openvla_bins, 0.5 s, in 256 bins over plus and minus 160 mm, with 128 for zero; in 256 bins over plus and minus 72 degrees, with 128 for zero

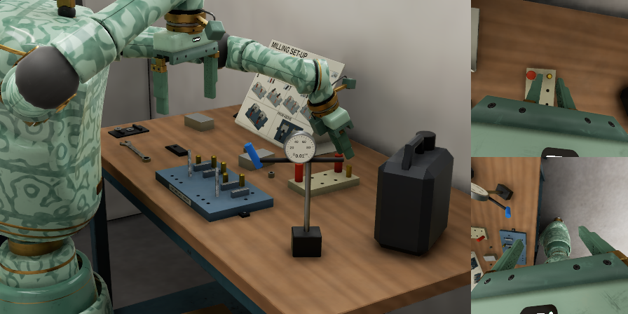R -83 -100 1350, 0 93 36, -63 28 -72, 110. L 253 -15 1819, 41 78 48, 39 33 -86, 27. Base. Camera 716, -1 -94 -35

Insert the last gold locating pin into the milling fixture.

128 128 128 128 128 128 255 134 158 141 128 128 128 63 128 128 128
